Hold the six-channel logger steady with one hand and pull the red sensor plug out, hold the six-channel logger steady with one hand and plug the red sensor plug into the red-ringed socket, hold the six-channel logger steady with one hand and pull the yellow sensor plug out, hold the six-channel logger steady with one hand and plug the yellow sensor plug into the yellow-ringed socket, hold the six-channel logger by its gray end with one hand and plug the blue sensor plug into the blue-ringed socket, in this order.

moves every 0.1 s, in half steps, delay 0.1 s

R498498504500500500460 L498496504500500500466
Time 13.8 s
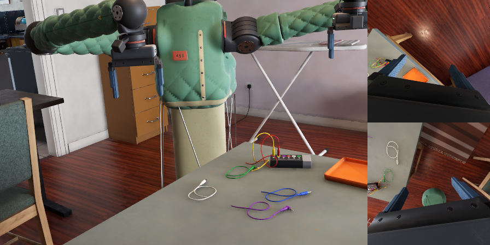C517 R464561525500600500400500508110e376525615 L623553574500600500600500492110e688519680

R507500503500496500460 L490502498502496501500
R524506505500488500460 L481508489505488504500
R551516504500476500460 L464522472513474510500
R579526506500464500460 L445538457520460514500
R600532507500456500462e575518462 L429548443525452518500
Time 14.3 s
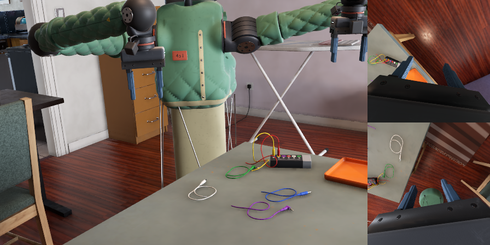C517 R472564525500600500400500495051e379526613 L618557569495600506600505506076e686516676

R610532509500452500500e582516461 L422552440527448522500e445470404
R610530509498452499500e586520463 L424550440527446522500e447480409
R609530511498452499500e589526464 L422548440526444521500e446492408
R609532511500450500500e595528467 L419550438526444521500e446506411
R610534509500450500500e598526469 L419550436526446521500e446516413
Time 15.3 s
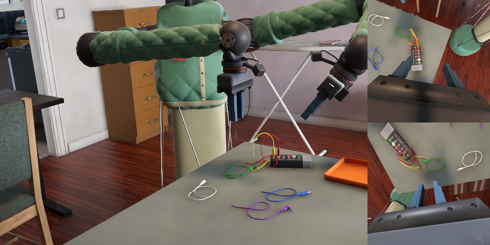C517 R532584529500600500443500418024e422534598 L577587533441577522543507590076e663515636

R594528511500458500500e605526492 L452564460516468518500e475580453
R580524508498464499500 L471564478508480515500e485580466
R569520508498470499500 L483558490506488511500e490574478
R548512505498478499500 L494542499501494507500e493568481
R529506505498486499500 L497524501500498504500e494554489
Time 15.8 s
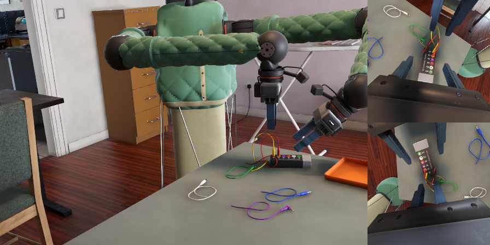C517 R555591530500600500474500404024e444538597 L568604525427566517521499598076e659531628

R514500504500492500500 L496512503
L498504504499500502500
hold
R497498501 L499496502
R499498502
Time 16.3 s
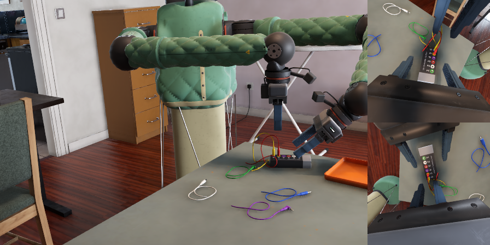C517 R558592531500600500479500402024e449539597 L568607525425565516521500598076e660537629

hold
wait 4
R496494505 L496492505
R494492504
hold
R498496504
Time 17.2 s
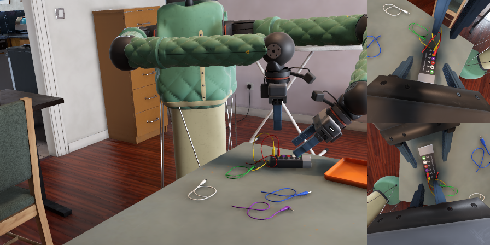C517 R557592531500600500479500402024e448539597 L568606525425565516521500598076e660537629

hold
hold
R501506503 L500508504e492530489
R503514504499500497500 L500520504501500503500
R505524504 L505534504502500505500e493560490
R504526502 L505534504
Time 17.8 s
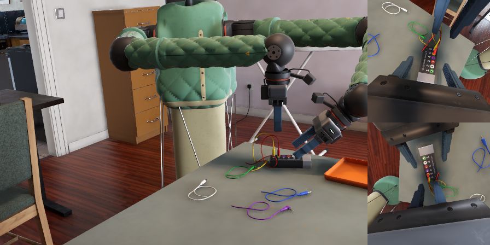C517 R558594531500600500479500402024e448540597 L568609526425564516521500598076e661540629

R504522502e525522498 L505528504501500503500e493550492
R501510503 L501514503
hold
L496498503
hold
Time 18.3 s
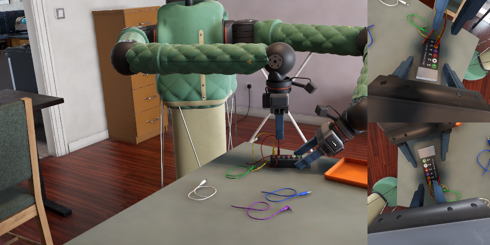C517 R559599531501600500479500402024e449543597 L569616526423562517521500598076e661548630

hold
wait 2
R499496502
R501496503
hold
hold
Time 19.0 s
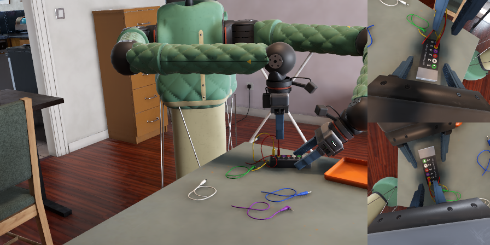C517 R559599531501600500479500402024e449543597 L569616526423562517521500598076e661548630

hold
L499496502499500502460
L499496502499500502460
L499496502500500500460
L498496504501500498460
L498496504500500500490
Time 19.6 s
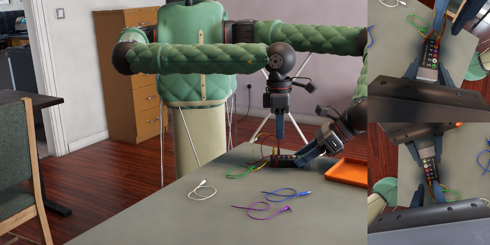C517 R559599531501600500479500402024e449543597 L569616526423562517521500598045e661549630

L498496504500500500490
R496504503 L499496502500500500490
R496516503
R496528503 L497498501
R498536504 L497504501
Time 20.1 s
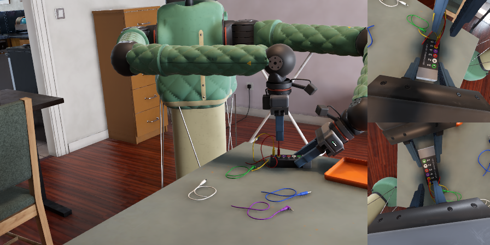C517 R559601531501600500479500402024e449544597 L569616526423561517521500598045e661549630

R498536504 L498506504
R497530501 L498506504
R497522501
R499518502
R499510502
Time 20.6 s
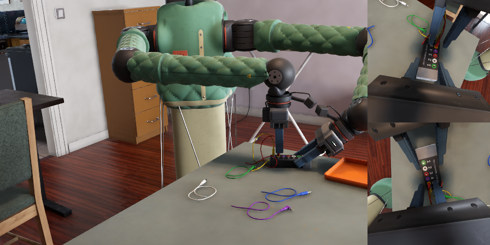C517 R559610531501600500479500402024e449549597 L569616526423561517521500598045e661549630

hold
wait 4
R497496501500500500476
hold
hold
hold
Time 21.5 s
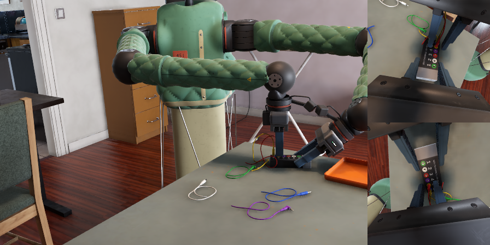C517 R559611531501600500479500402022e450550597 L569616526423561517521500598045e661549630

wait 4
R499492502
R499488502
R499482502
R498478504e517494501
R498476504e515492500
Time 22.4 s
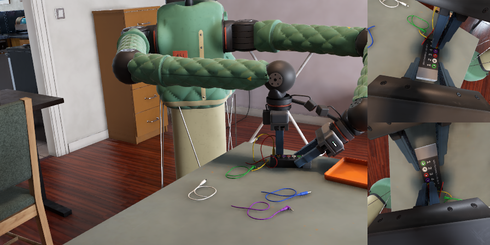C517 R559610531500600500479500402006e450550597 L569616526422561517521500598045e661549630

R496480503 Le485512484
R497490501
R500488500 L498506504
hold
hold
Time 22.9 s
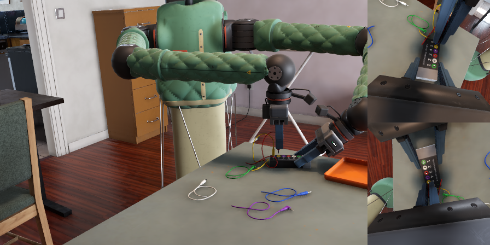C517 R559607531501600500479500402006e449546597 L569616526423561517521500598045e661549629

hold
R504496500
R514496498
R521498497
R523500498
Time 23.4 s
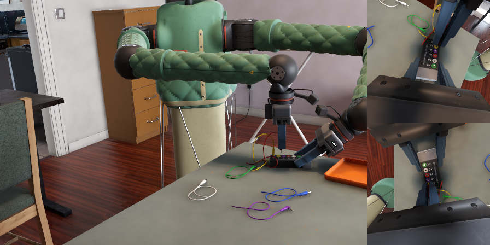C517 R561607530501600500479500402006e452547597 L569616526423561517521500598045e661549629

R521500499
R516502499
R509506500
R502508501
R499508502
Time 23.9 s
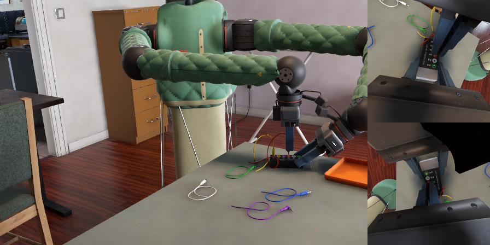C517 R566608529500600500479500402006e457548597 L569616526423561517521500598045e661549629

R497508501
R497506501
hold
hold
R497508501
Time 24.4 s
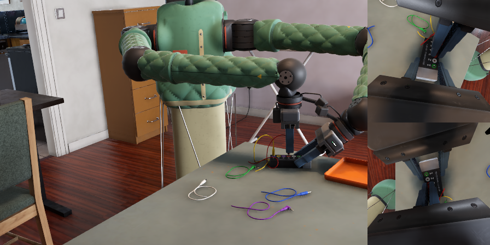C517 R566610529501600500479500402006e458549597 L569616526423561517521500598045e661549629

R497512501
R497516501
R497518501
hold
hold
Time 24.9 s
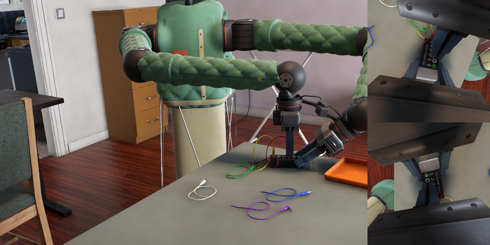C517 R566611529501600500479500402006e458550597 L569616526423561517521500598045e661549629

R497502501
R497496501
hold
hold
R497494501500500500514
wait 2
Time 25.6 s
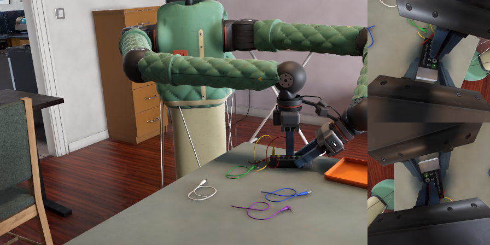C517 R566611529500600501479501402012e458550597 L569616526423561517521500598045e661549629

R498496504
R491496505
R479494508
R464492510
R455496512
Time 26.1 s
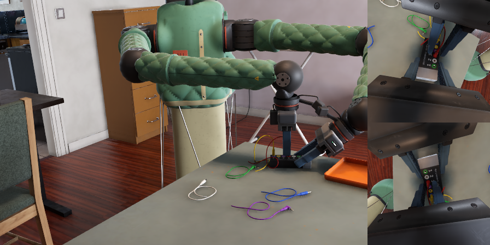C517 R563611530500600500479500402020e455550597 L569616526423561517521500598045e661549629

R457500511e472502498
R469500510e485504500
R484498506
R492500503
hold
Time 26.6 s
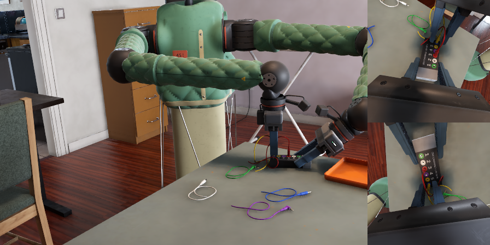C517 R555611531501600500479500402020e445549596 L569616526423561517521500598045e661549630

hold
hold
R497496501499500502480
hold
R498496504
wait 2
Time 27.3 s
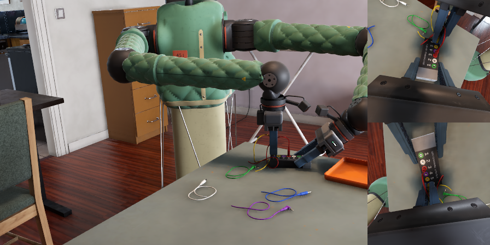C517 R555611531500600500479500402006e445549596 L569616526423561517521500598045e661549629

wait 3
R497492501
R497488501
R497482501
R498476504
R498476504
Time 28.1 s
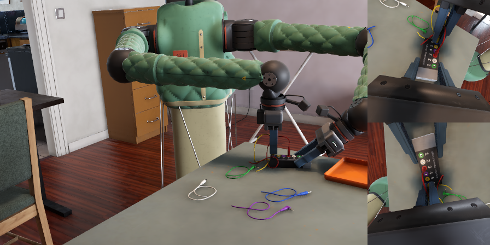C517 R555610531500600500479500402006e445549596 L569616526422560517521500598045e661549630

R499478502
R499488502
R499492502
hold
hold
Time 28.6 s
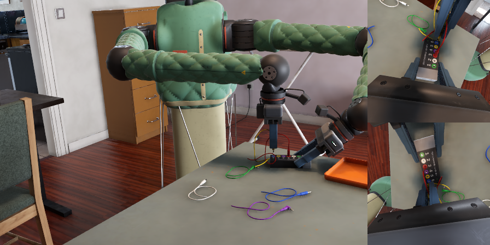C517 R555606532500600500479500402006e445547596 L569616526423561517521500598045e661549629

hold
R504498500
R512498499
R513502500
R512506499
R508508502
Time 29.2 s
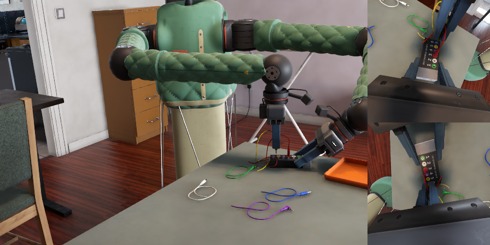C517 R557607531500600500479500402006e448547597 L569616526423561517521500598045e661549629

R504508502
R499508502
R497508501
R497506501
hold
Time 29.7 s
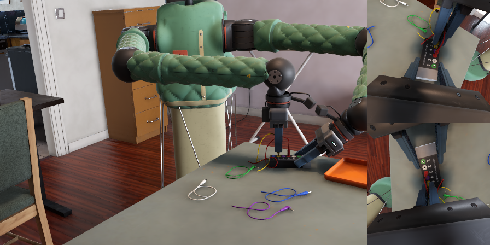C517 R558609531500600500479500402006e449549597 L569616526423561517521500598045e661549629

hold
hold
R497506501
R497512501
R497516501
R497518501
